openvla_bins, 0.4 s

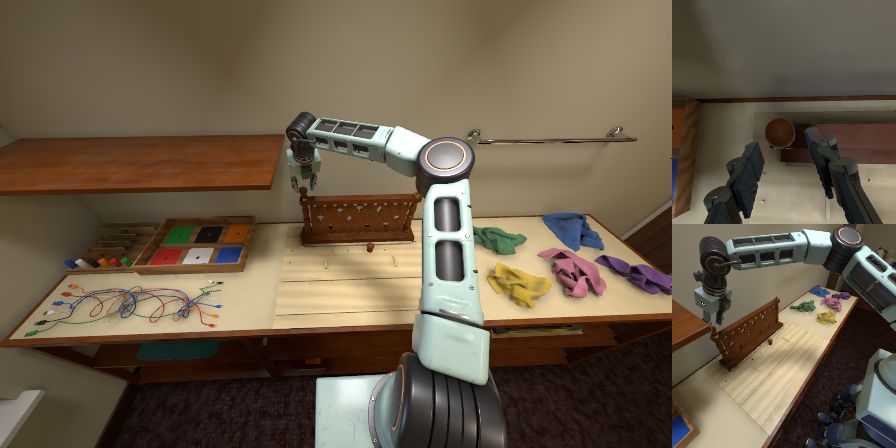R -118 -140 832, -12 35 93, 96 -20 20, 46. Base. Camera 815, 0 -71 -70

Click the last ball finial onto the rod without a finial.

180 169 139 127 144 144 85 128 128 128
